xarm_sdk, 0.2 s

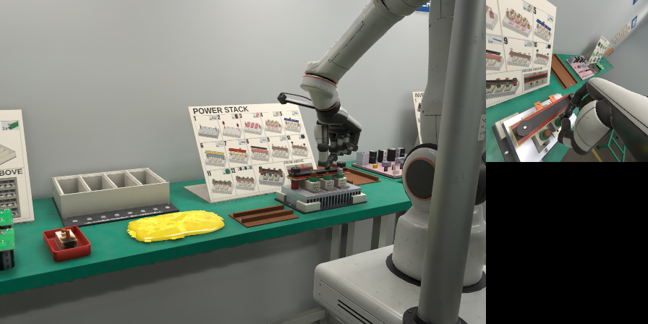R 535 -147 109, 1 -4 -100, 46 -89 4, 1, tips 24 50 154, 26 80 156, 9 64 89, -14 61 79, -31 60 72. Base. Camera -399 670 398, 85 -48 -22, -49 -87 2
arm.set_servo_cartesian([535.1, -146.8, 109.3, 177.5, 0.4, 27.3])
arm.set_gripper_position(5)
arm.move_thumb(24.3, 49.9, 154.3)
arm.move_index(26.2, 80.1, 156.2)
arm.move_middle(9.1, 63.9, 88.8)
arm.move_ring(-14.3, 60.9, 79.4)
arm.move_little(-31.2, 59.8, 72.3)
base.move(0.0, 0.0, 0.0)

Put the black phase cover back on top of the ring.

arm.set_servo_cartesian([535.4, -147.5, 106.7, 178.2, 0.5, 26.8])
arm.set_gripper_position(0)
arm.move_thumb(24.6, 53.1, 152.8)
arm.move_index(26.9, 76.1, 154.2)
arm.move_ring(-14.7, 60.7, 79.4)
arm.move_little(-30.4, 59.4, 72.8)
base.move(0.2, 0.1, 0.0)
